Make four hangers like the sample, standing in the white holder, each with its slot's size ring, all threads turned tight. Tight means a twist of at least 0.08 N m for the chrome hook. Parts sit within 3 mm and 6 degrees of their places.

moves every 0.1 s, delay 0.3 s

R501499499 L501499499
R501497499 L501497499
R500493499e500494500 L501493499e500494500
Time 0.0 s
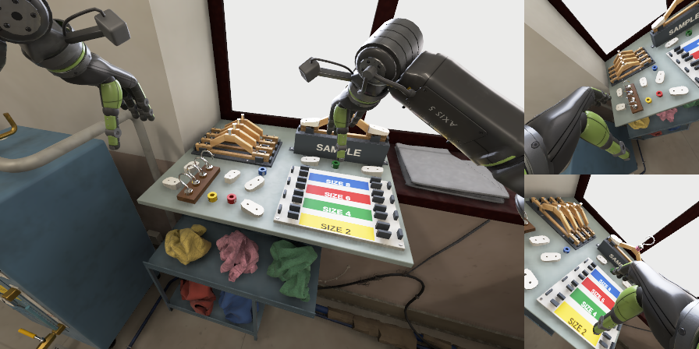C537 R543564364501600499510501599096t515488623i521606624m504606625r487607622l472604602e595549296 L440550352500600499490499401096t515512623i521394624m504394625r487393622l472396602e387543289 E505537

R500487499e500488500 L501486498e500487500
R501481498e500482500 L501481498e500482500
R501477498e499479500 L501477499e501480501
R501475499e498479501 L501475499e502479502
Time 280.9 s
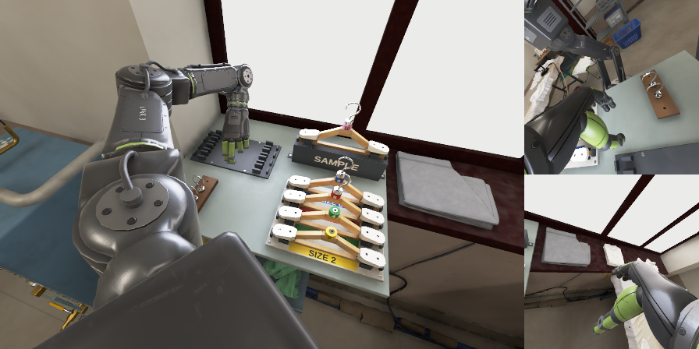C548 R630561287500600499581501558096t515488623i521606624m504606625r487607622l472604602e613545203 L472626384500600500494500600054t516488624i524419626m506419625r490460566l479461560e435555347 E554548

L473508485500477499500
L482510490500486500500
L493512496
L499509499
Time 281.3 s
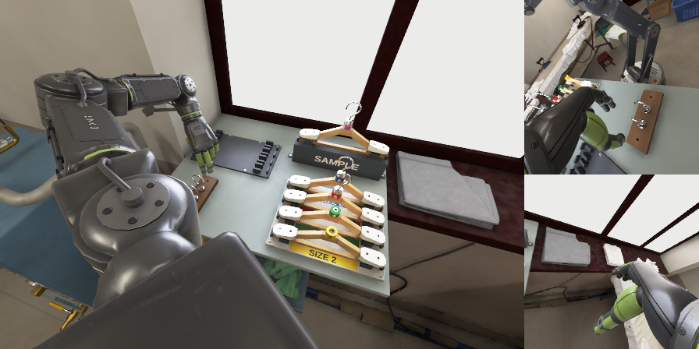C548 R631561287500600499581501558096t515488623i521606624m504606625r487607622l472604602e614545204 L452630377500600500443500582054t516488624i524419626m506419625r490460566l479461560e418553335 E554548

L500504499
L500500499500500500500
hold
hold
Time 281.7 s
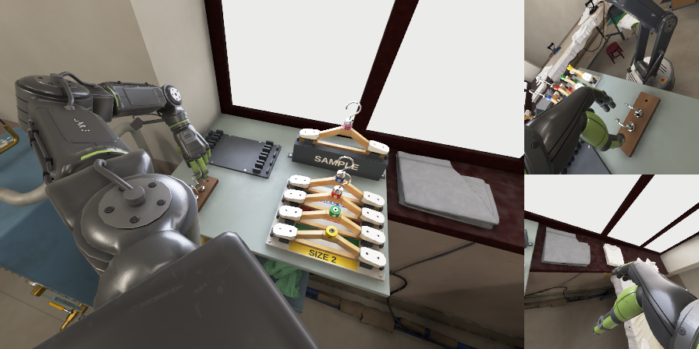C548 R631561287500600499581501558096t515488623i521606624m504606625r487607622l472604602e613545203 L449634376500600500436500577054t516488624i524419626m506419625r490460566l479461560e417553334 E554548

hold
L500498498
L501498498
hold
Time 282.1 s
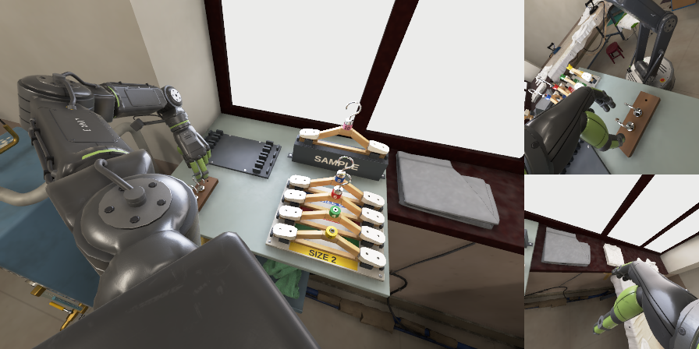C548 R630561287500600499581501558096t515488623i521606624m504606625r487607622l472604602e614545203 L449635376500600500436500577054t516488624i524419626m506419625r490460566l479461560e417553334 E554548

hold
hold
L500507499
L500517499
L500525499
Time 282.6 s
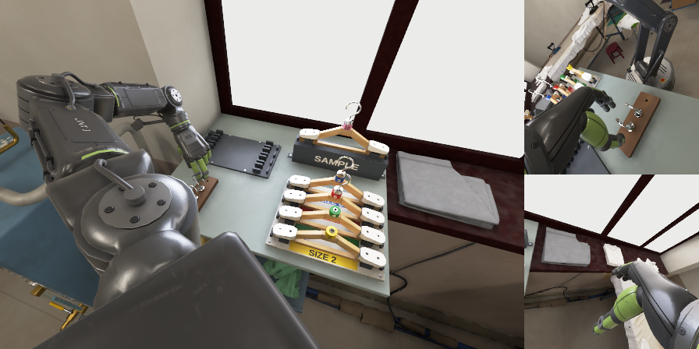C548 R630561287500600499581501558096t515488623i521606624m504606625r487607622l472604602e614545203 L449634375500600500436500577054t516488624i524419626m506419625r490460566l479461560e417553334 E554548

L500529500
L500529499
L500526499
L499519499
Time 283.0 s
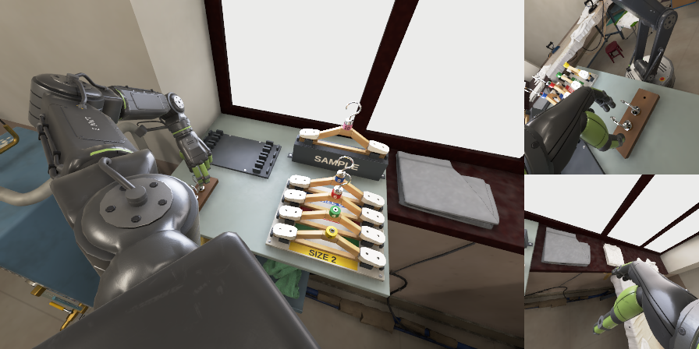C548 R630561287500600499581501558096t515488623i521606624m504606625r487607622l472604602e614545204 L449643376500600499436501577054t516488624i524419626m506419625r490460566l479461560e423554339 E554548

L499512499
hold
L500500498
hold
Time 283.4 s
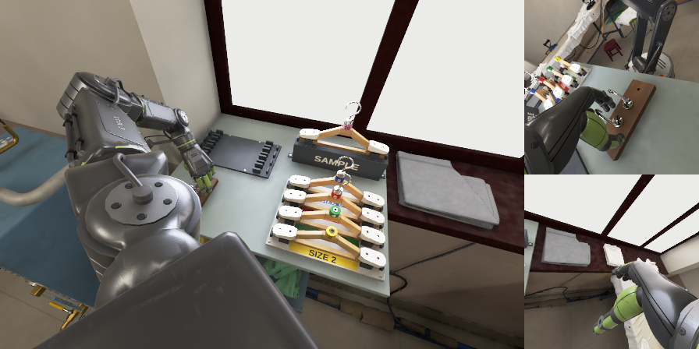C548 R630561287500600499581501558096t515488623i521606624m504606625r487607622l472604602e613545203 L449654376500600499436501577054t516488624i524419626m506419625r490460566l479461560e429557343 E554548

hold
L500499499t499494500i500506500m500506500
L501500499t499488500i500512500m500512500
Lt500488500i500512500m500512500
Lt500489500i500513500m500512500
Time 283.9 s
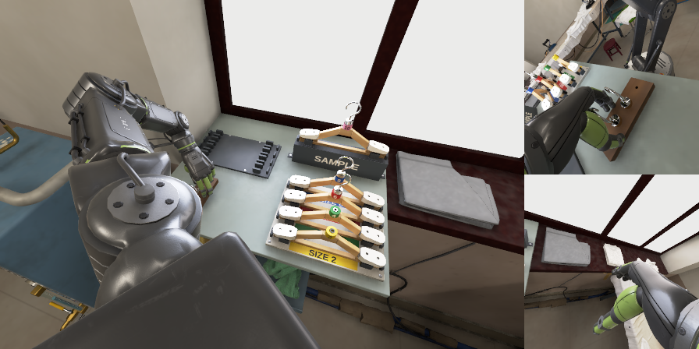C548 R630561287500600499581501558096t515488623i521606624m504606625r487607622l472604602e613545203 L449655376500600500436500577054t516488624i524419626m506419625r490460566l479461560e429557344 E554548

Lt500490500i500512500m500511500
Lt500490500i500506500m500505500
Lt500499500i500505499m500504500
Lt502486495i498510496m500506497r500500499l500500499
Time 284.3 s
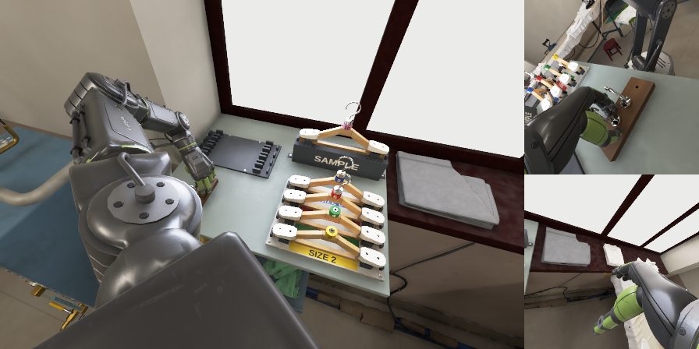C548 R630561287500600499581501558096t515488623i521606624m504606625r487607622l472604602e613545203 L449655376500600500436500577025t515474625i524434626m506434625r490460566l479461560e429557344 E554548

Lt503477491i497515495m500511495r500500497l500500497
Lt503474490i497514495l501500497
Lt504469487i497517493m499512494r500500497
Lr500500497l501499498
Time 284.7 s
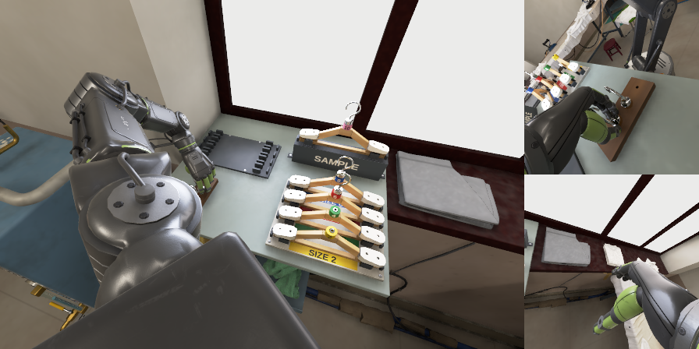C548 R630561287500600499581501558096t515488623i521606624m504606625r487607622l472604602e613545203 L449655376500600500436500577017t514471624i524438626m506440625r490460565l479461559e429557344 E554548

Lt504474490i498516494m499511495l500500498
Lt504481494i498513496m500507497r500500497l500500498
Lt504482494l500500498
Lt504483494i498512496r500499497l500499498
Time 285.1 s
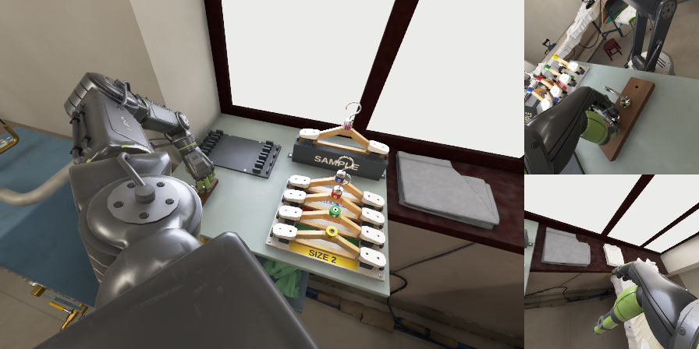C548 R630561287500600499581501558096t515488623i521606624m504606625r487607622l472604602e613545203 L449655376500600500436500577016t514469624i524438626m506440625r490460561l479460555e429557344 E554548

L500497499t503485495i498510496m500505497l500499498
L501488499t502488496i498509497m500504498l500499498
L504478500500499500500t502489497i498508498m500503499r500499499
L518473504500496500500t502491498i499507498m500502499l500499499
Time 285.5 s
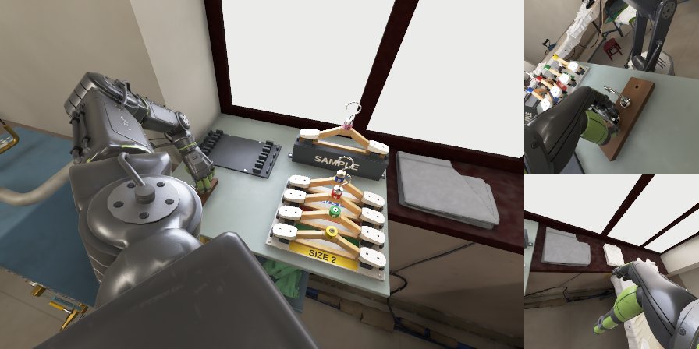C548 R630561287500600499581501558096t515488623i521606624m504606625r487607622l472604602e613545203 L449655376500600500436500577017t515470624i524438626m506440624r490460558l479459553e429557344 E554548

L534471508500493500500t502492498r500499499
L547472510500489500500m500502499r499499499
L556474510500484500500t501492498m500501500r499499499
L560477507500479500500r499498499
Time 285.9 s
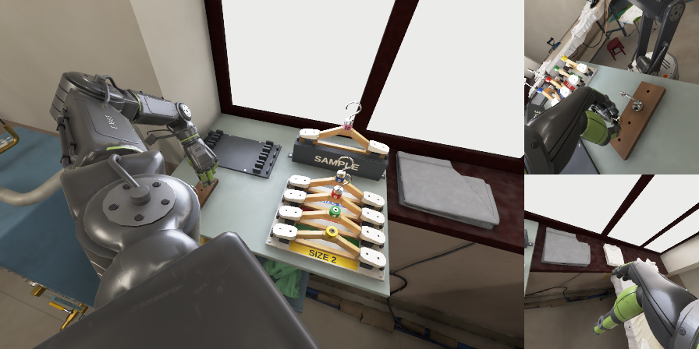C548 R630561287500600499581501558096t515488623i521606624m504606625r487607622l472604602e614545203 L458645378500600500432500573018t515471624i524438626m506440624r490459557l478458551e425555341 E554548

L561478503500474500500
L560478498500468500500
L558480493500464500500
L547484490500466499500
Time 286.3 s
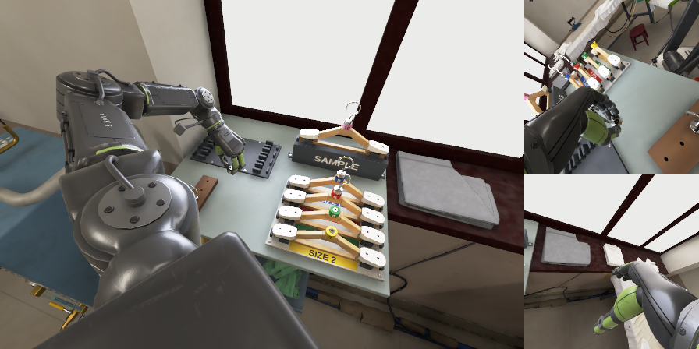C548 R630561287500600499581501558096t515488623i521606624m504606625r487607622l472604602e613545203 L483635381500600499413500549018t515471624i524438626m506439625r489457556l478458551e426554341 E554548

L535489489500472499500
L529491489500474499500
L528491488500475499500
L525492487500476499500
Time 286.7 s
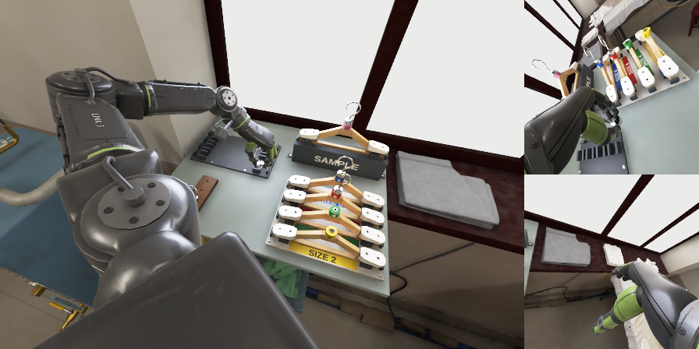C548 R630561287500600499581501558096t515488623i521606624m504606625r487607622l472604602e613545203 L504628378500600499400500503018t514471624i524438626m506439625r489457556l478458551e424553340 E554548

L522493487500476500500
L521493487500476500500
L520493487500477500500
L521493486500475499500
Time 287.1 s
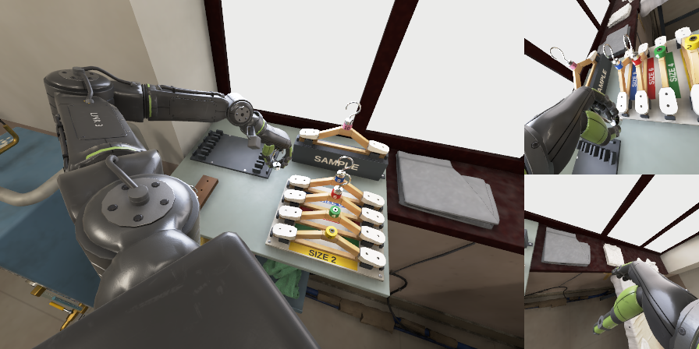C548 R630561287500600499581501558096t515488623i521606624m504606625r487607622l472604602e613545204 L515626373500600498406500467018t514471624i524438626m506439625r489457556l478458551e425553341 E554548

L521494484501472499500
L522494483501470500500
L524493481500467500500t503493498m500502499
L527493475500460499500e559510524
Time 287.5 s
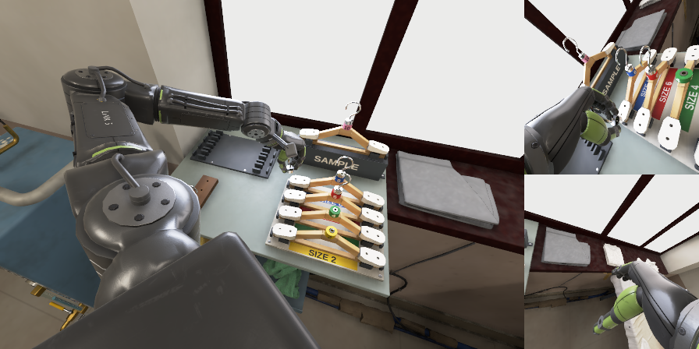C548 R630561287500600499581501558096t515488623i521606624m504606625r487607622l472604602e613545204 L524624367501600499424500435018t514471624i524438626m506439625r489457556l478458551e431554345 E554548

L529494470500454499500e578511523
L529494467501451500500e589514517
L527497465500450501500e592515506
L524498465500452501500e586503497
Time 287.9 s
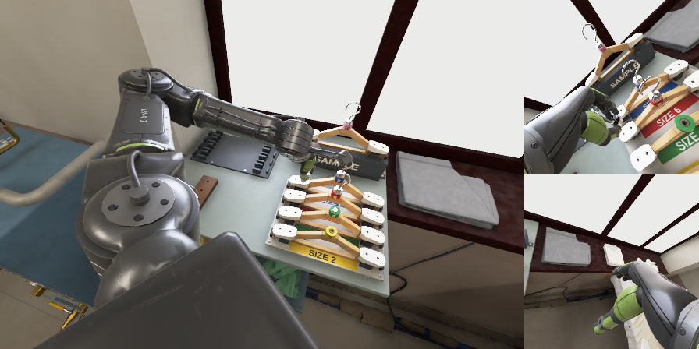C548 R630561287500600499581500558096t515488623i521606624m504606625r487607622l472604602e613545203 L536622357502600500473500404018t516471624i524438626m506440624r489457556l478458551e455559354 E554548

L520499468500457501500e572492491
L515502473500464501500e557489488
L511505479500473501500e540491489
L507506486500481500500e526497491
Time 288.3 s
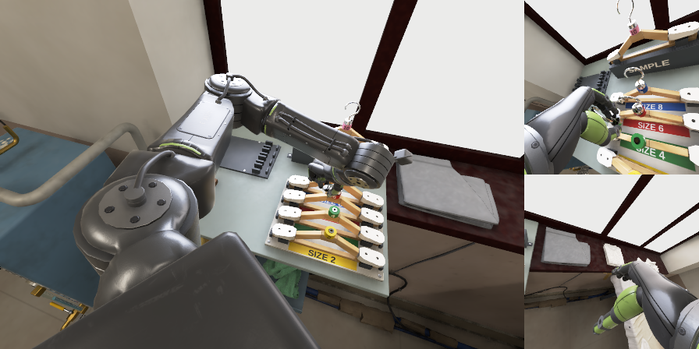C548 R630561287500600499581501558096t515488623i521606624m504606625r487607622l472604602e613545204 L546621343501600501542501409018t516472624i524438625m506440624r489457556l478458551e490561354 E554548

L503507492500489500500e513501495
Lt501492498e505501498
L499501499
hold
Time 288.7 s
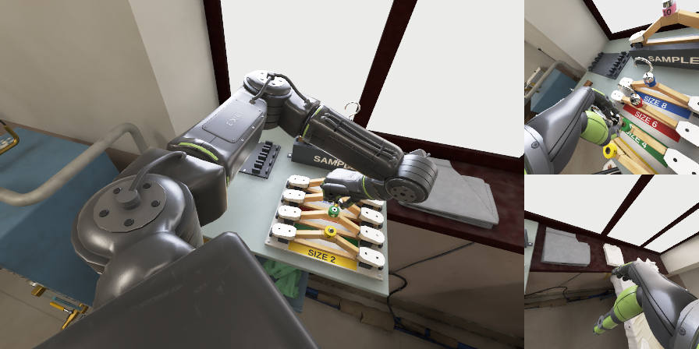C548 R630561287500600499581501558096t515488623i521606624m504606625r487607622l472604602e613545204 L549624336499600502567502426018t516472624i524438625m506440624r489457556l478458551e502559350 E554548

hold
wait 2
L499499500
hold
hold
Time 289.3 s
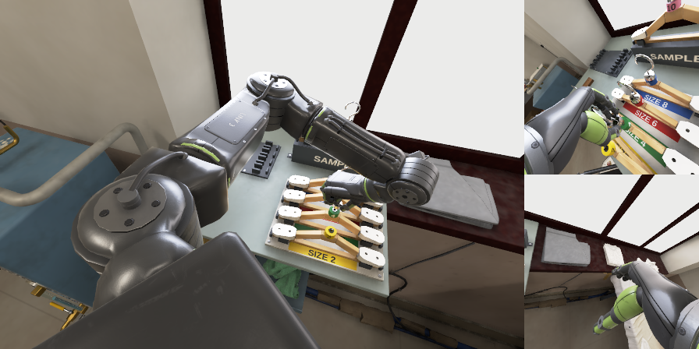C548 R630561287500600499581501558096t515488623i521606624m504606625r487607622l472604602e613545204 L549624336499600502568502426018t515471624i524438625m506440624r489457556l478458551e503559350 E554548

Lm500501500
L499501500t501493499
L499503500500502501500e503497499
L499504499i499506499e504493499
L500504499e503496499
L500504499m500500499e503498499
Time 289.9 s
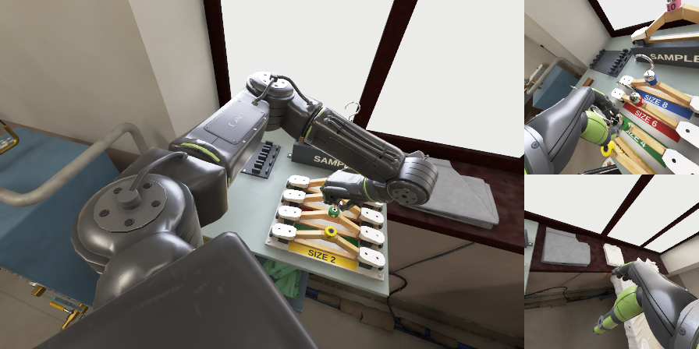C548 R630561287500600499581501558096t515488623i521606624m504606625r487607622l472604602e613545204 L549625337499600502567502426018t515472624i524438625m506439625r489457556l478458551e503559350 E554548

L499504499e503497499
L499504499r500500501e503497499
L500503499
hold
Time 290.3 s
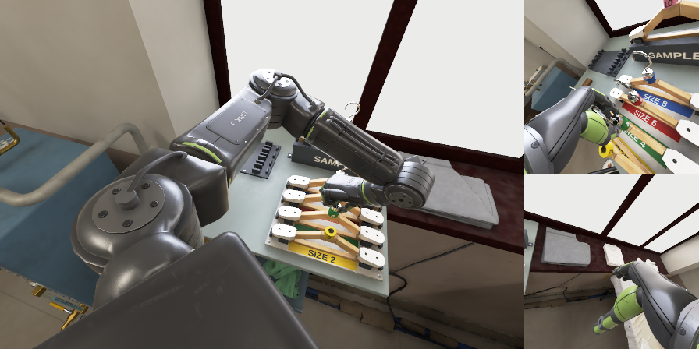C548 R630561287500600499581501558096t515488623i521606624m504606625r487607622l472604602e613545204 L549627337498600502566502425018t515471624i524438626m506439624r489457556l478458551e504557350 E554548

L499499499
hold
hold
hold
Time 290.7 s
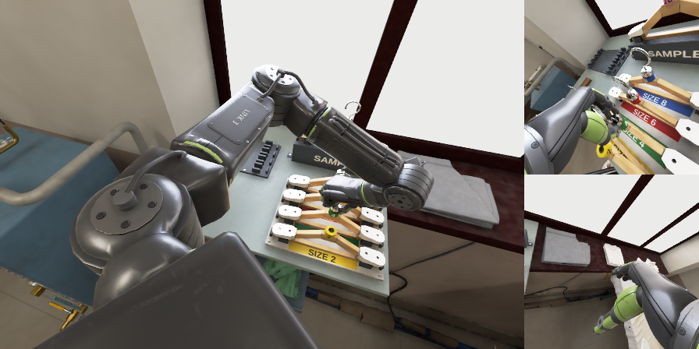C548 R630560287500600499581501558096t515488623i521606624m504606625r487607622l472604602e613545204 L549628337499600502566502425018t515471624i524438626m506439624r490457557l478458551e505556350 E554548

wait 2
L499499499500503500500
L499499500500517500500t503486496i498510496m500504499r500501501l501501501e499486501
L500500500500533500500t504475491i497516494m500509497
L499500500500546500500t505468486i496519492m499512495
L499500500500553500500i496520492r500500499
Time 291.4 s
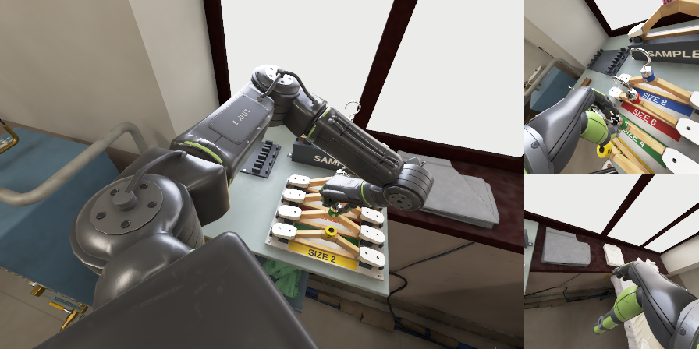C548 R630560287500600499581501558096t515488623i521606624m504606625r487607622l472604602e613545204 L549628337499600502562502422018t515471624i524438626m506439624r490457557l478458551e504554350 E554548

L499500500500554500500t504468486i496521491m500512495l500499499
L499500500500555500500t503469487r500499499e451490511
L499500500500555500500i497521492r500499499
L500500500500556500500t503471488i498520492m499511496
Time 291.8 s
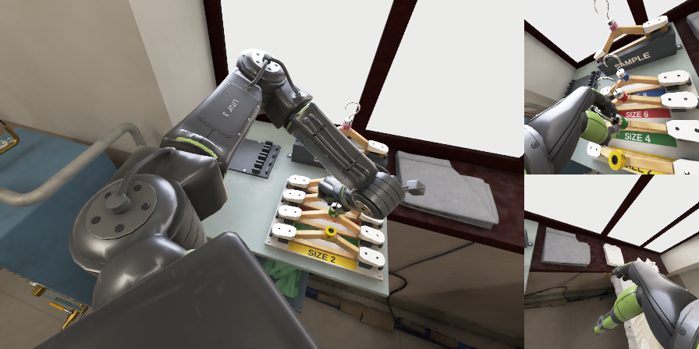C548 R630561287500600499581501558096t515488623i521606624m504606625r487607622l472604602e613545204 L549629337500600502496502400015t516469624i523438626m505441624r490458557l479459552e491549355 E554548

L500500500499554500500t502473490i498519493m499510497
L500500499499551500500t502475491i497518494m500508497e460494497
L500500500500540500500t502477492i497517494
L500500500500526499500t502478492i497516494m500506497
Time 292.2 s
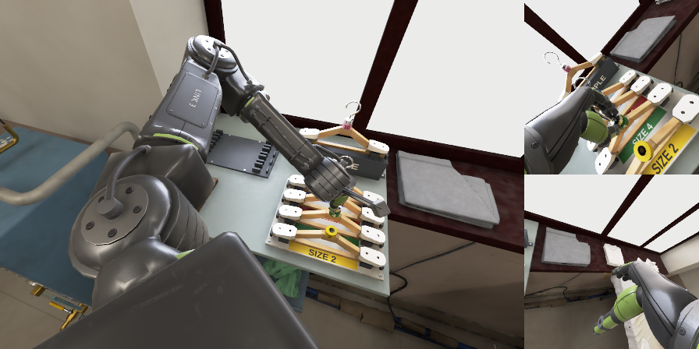C548 R630560287500600499581501558096t515488623i521606624m504606625r487607622l472604602e613545204 L550628337502600501423502436016t516470624i524438626m506441624r490457556l478458551e468546356 E554548

L500500499499520500500t501480493i497515494e501486499
L500500499499518500500t501480494i496514495m500505498
L500500500500518500500i497515495e511485498
L499500500500518501500t502478492i497516494m500506497
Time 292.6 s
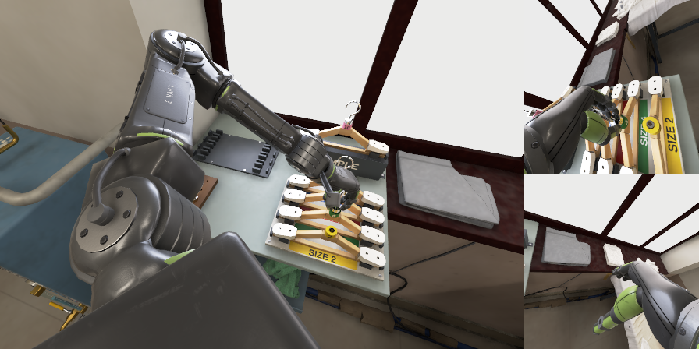C548 R630560287500600499581501558096t515488623i521606624m504606625r487607622l472604602e613545204 L550628337503600499401502485016t516470624i525438626m506441624r490457556l478458551e462542355 E554548

L499500500500517501500
L500500500500517500500e501508502
L500500500500517500500t502476491i497517493m500508497
L500500499500517500500t503474490i497518493e494522503
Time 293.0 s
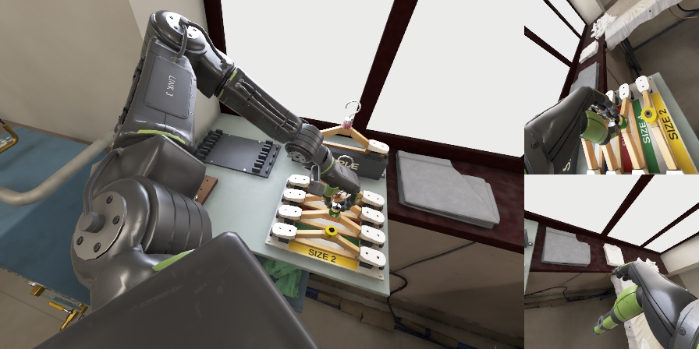C548 R630560287500600499581501558096t515488623i521606624m504606625r487607622l472604602e613545204 L550628337502600498401502513016t515470624i524438626m506440624r490457556l478458551e464537355 E554548

L500500498500517500500t503473490m500509497
L499500498500517500500e500520502
L500500498501523500500t503474490e504525502
L500500499501533500500t502475491m500508497
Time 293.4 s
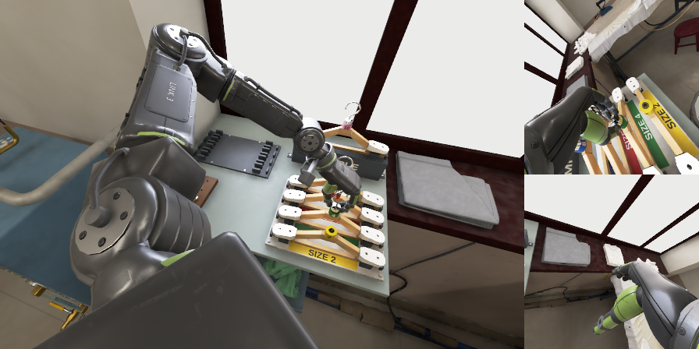C548 R630561287500600499581501558096t515488623i521606624m504606625r487607622l472604602e613545204 L551629337502600497407503537016t515470624i524438626m506441624r490457556l478458551e462546356 E554548

L500500498500542500500t502476491i497516494m500507497
L500500498500549501500t502477492
L500500498500554501500m499506497e549508499
L500500498500555500500t502478492
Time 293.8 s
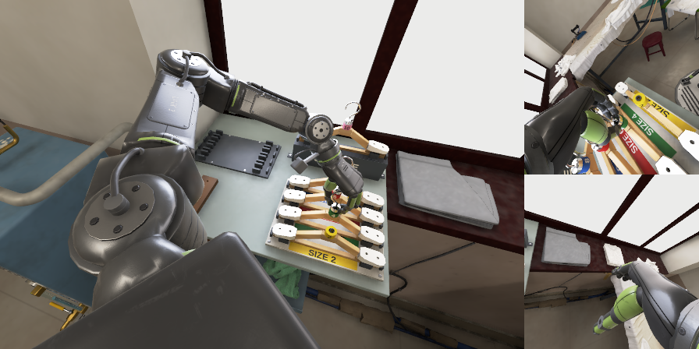C548 R630560287500600499581501558096t515488623i521606624m504606625r487607622l472604602e613545204 L551628337501600497430503571016t515470624i524438626m506441625r490457556l478458551e468554357 E554548

L500500497501556500500t502478493i497515495e556504492
L500500497501556501500m500506498
L500500498501557501500t502477492i497516494e551494485
L499500498501556500500
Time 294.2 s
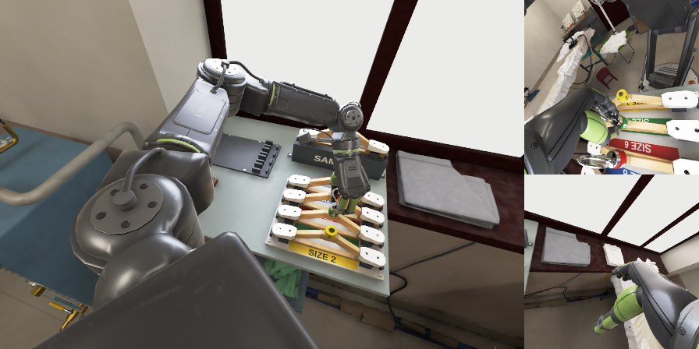C548 R630560287500600499581501558096t515488623i521606624m504606625r487607622l472604602e613545204 L550628337500600496502504600016t515470624i524438626m506441624r490457556l478458551e488556355 E554548

L499500499502555500500e535494486
L499500499502556500500
L499500499502555500500t502478492e522491489
R499499499 L499500500501548501500
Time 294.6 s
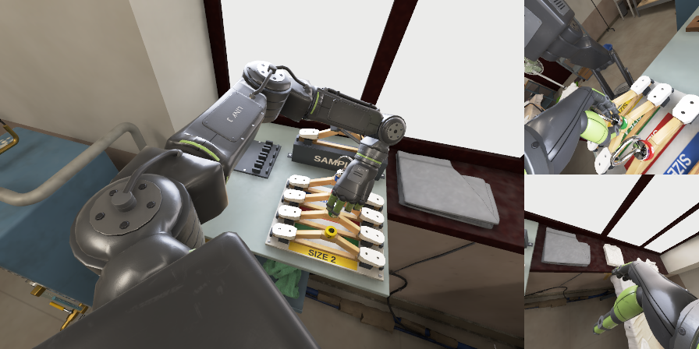C548 R630561287500600499581501558096t515488623i521606624m504606625r487607622l472604602e613545204 L550628336498600497576503565016t515470624i525438626m506441625r490457556l478458551e505554349 E554548

L499500501501539500500
L500500501501523500500
L500500501502509500500
hold
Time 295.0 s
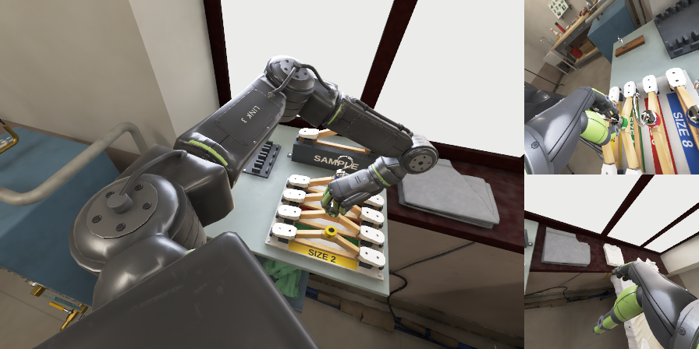C548 R630560287500600499581501558096t515488623i521606624m504606625r487607622l472604602e613545204 L549628336497600499600503495016t515470624i525438626m506441625r490457556l478458551e510551347 E554548

hold
L500499500t502483495i497513496m500505498
L500499499500500500500t501493498i499505498m500502499
Lt500501500i500499500m500499500
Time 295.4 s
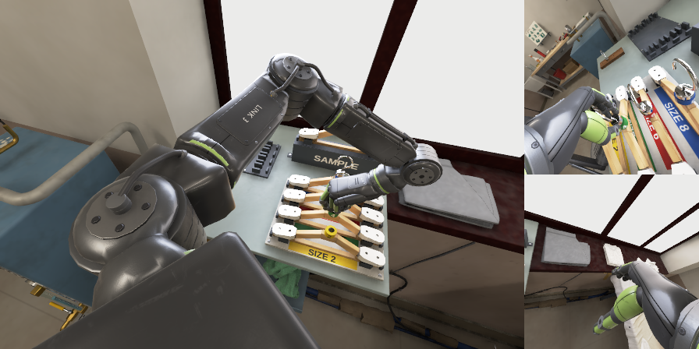C548 R630560287500600499581501558096t515488623i521606624m504606625r487607622l472604602e613545204 L549628336496600500598503481016t515470624i525438626m506441625r490457556l478458551e511550346 E554548

Lt500503500i500497500m500497500
L499497500t500505500i500496500m500495500
L499494500t500512500i500488499m500486500r500500503l500500502
L500492500500498498500t500508500i499490499r500502506l501502505
L500491499500494497500i499494499m500492500r500501504l500501503
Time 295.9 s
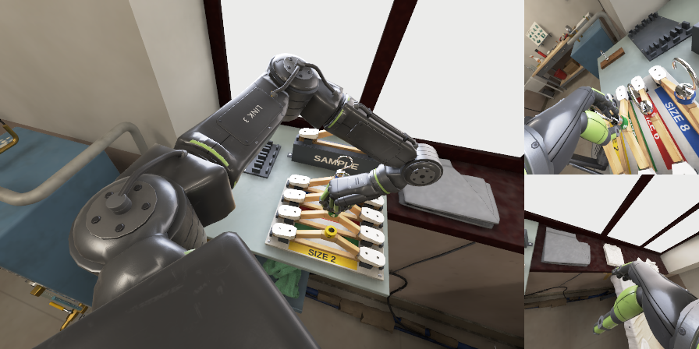C548 R630560287500600499581501558096t515488623i521606624m504606625r487607622l472604602e613545204 L549628336496600500598504481021t515472624i525435626m506438625r490457556l478458551e511550346 E554548

L501492498500483497500i499499500r500503504l501502505e498497501
L501493498500471499500r500502504e498501501
L501496500500459500500e495507503
L501498500500450500500r500500502l500500502e488509506
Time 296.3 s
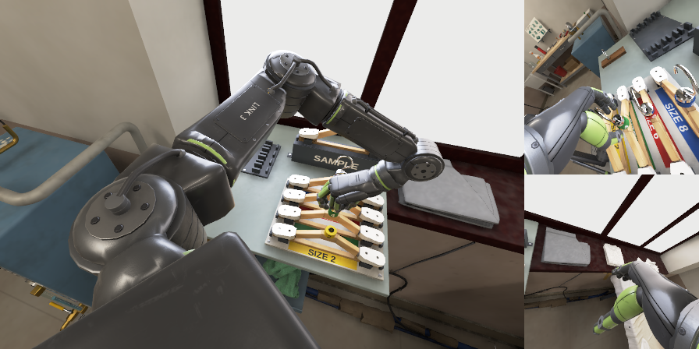C548 R630560287500600499581501558096t515488623i521606624m504606625r487607622l472604602e613545204 L550625336499600499599501488041t515481624i524425625m506425625r490458561l478460555e509549347 E554548

L501499501500446500500r500499502
Re500500500 L500499502500446499500e475506510
L499499502500446499500r500500501
L499499502500446500500e462501512
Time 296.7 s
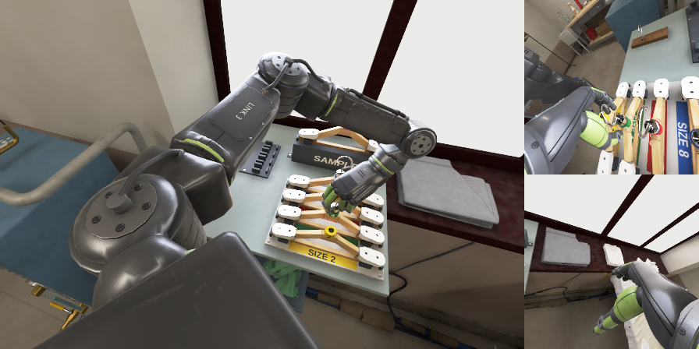C548 R630561287500600499581501558096t515488623i521606624m504606625r487607622l472604602e612545204 L551624336499600500585501552041t515481624i524425625m506425625r490460565l479461559e504552350 E554548

L498499501500446500500
L498498501500445499500
Re500500501 L498498501500446499500e452495505
L498499500500446499500
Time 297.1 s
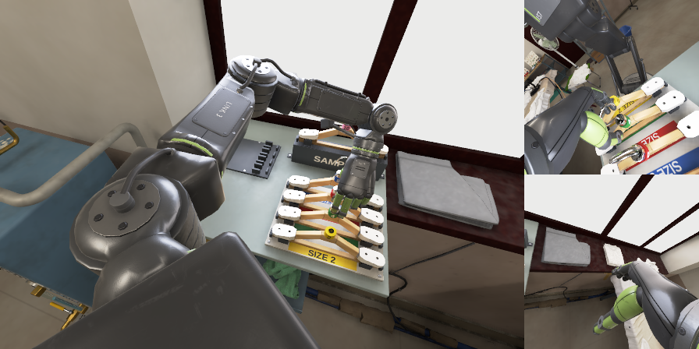C548 R630561287500600499581501558096t515488623i521606624m504606625r487607622l472604602e613545203 L551624337499600499519501598041t515481624i524425625m506425625r490460566l479461559e487553355 E554548

L498499500501448500500
L497500499501451500500e468488497
L498499498500459499500
L499498498500468499500e489484497
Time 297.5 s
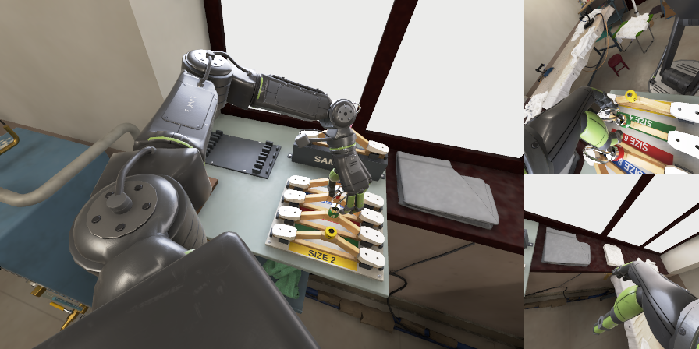C548 R630561287500600499581501558096t515488623i521606624m504606625r487607622l472604602e613546203 L551625338499600499440500580041t515481624i524425625m506425625r490460566l479461559e467551356 E554548

L499498498500473500500e494488498
L499498498500475500500e491499499
L498500497500474500500e493510499
L499503497500473500500e495517500
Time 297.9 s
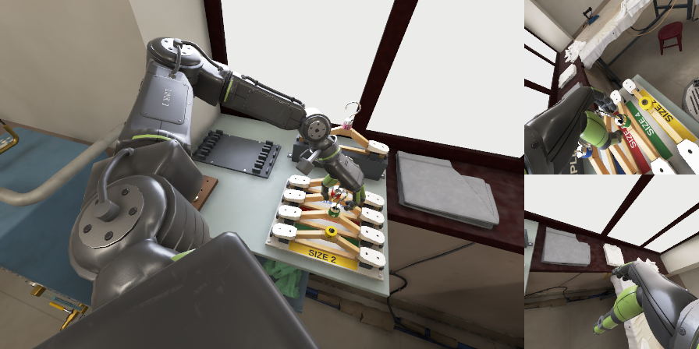C548 R630560287500600499581501558096t515488623i521606624m504606625r487607622l472604602e613545204 L550624338499600500406500535041t515481624i524425625m506425625r490460566l479461559e460544355 E554548

L500504498500474500500
L501506498500483499500
L501508497
L501505498
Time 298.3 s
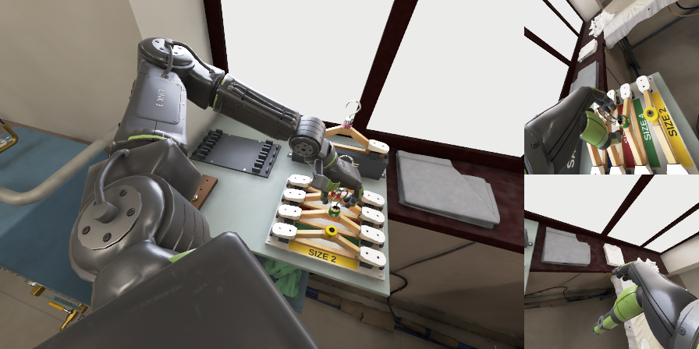C548 R630560287500600499581501558096t515488623i521606624m504606625r487607622l472604602e613545204 L550625338499600499400499496041t515481624i524425625m506425625r490460566l479461559e457549355 E554548

L500501499
hold
hold
hold
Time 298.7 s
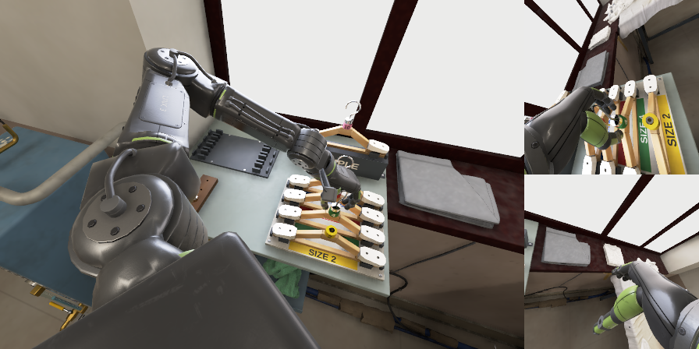C548 R630560287500600499581501558096t515488623i521606624m504606625r487607622l472604602e613545204 L550628337500600499401500487041t515481624i524425625m506425625r490460566l479461559e458551355 E554548

L499500499t500495500i500505500m500505500
L499501499t500489500i500511500m500511500
L499501499t500489500i500511500m500511500
L500500499500502500500t500490500i500510500m500510500
L500499498500511500500t500498500i500505500m500504500
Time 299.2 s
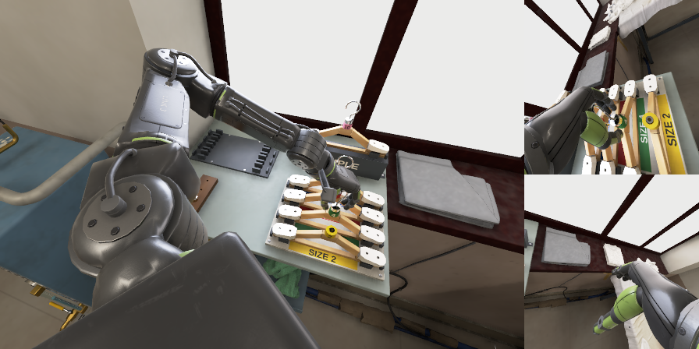C548 R630560287500600499581501558096t515488623i521606624m504606625r487607622l472604602e613545204 L550628337500600499401500487031t515476624i524430625m506430625r490460566l479461559e458551355 E554548

L500499498501521501500t500501500i500501500m500499500
L500500499501526500500t501484495i498508497m500505497r500500498l500500499
L500500499500526500500t503469488i497516494m500513494r500500497l501500497e506498501
L500499499500525500500t504467486i497518493m500514493r500500497
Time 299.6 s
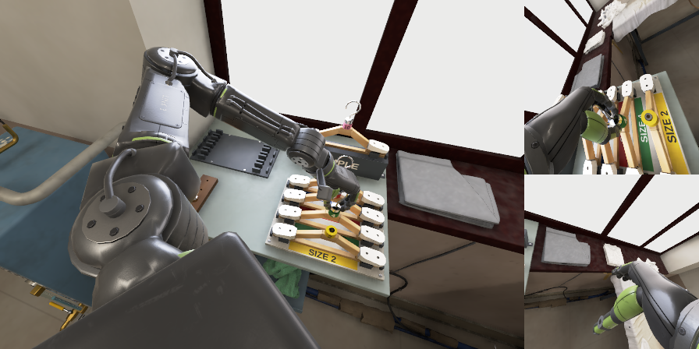C548 R630560287500600499581501558096t515488623i521606624m504606625r487607622l472604602e613545204 L550629337499600499400499503020t515472625i524436626m506438625r490460566l479461559e458549356 E554548

L500499499500526500500t504467485i497520492m499515493r500500497l501499497
L500499498500526500500t504468486i498519493m499514494r500500497
L500499498500531500500t503470487m499513494r500500497l500500498
L500499498500539500500r500500497l500500498
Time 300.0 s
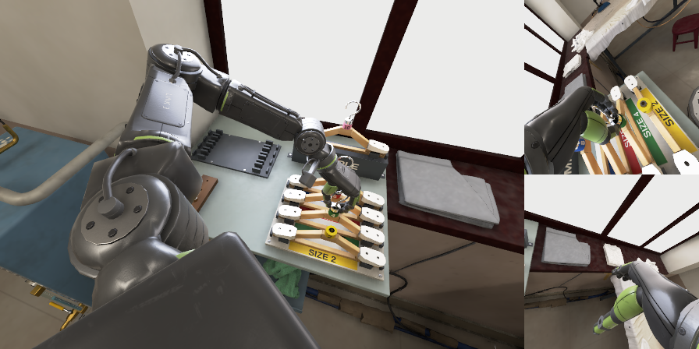C548 R630560287500600499581501558096t515488623i521606624m504606625r487607622l472604602e613545204 L550629337499600499409500541016t515469624i523437626m506440624r490460563l479460556e461550356 E554548

L500499498500545500500
L500499498500549500500t504473489i496517494m500512495r500499497l500499498e542506501
L500499497500553500500t504474489m500511495l500499498
L499499498500555500500t504475490i496516494
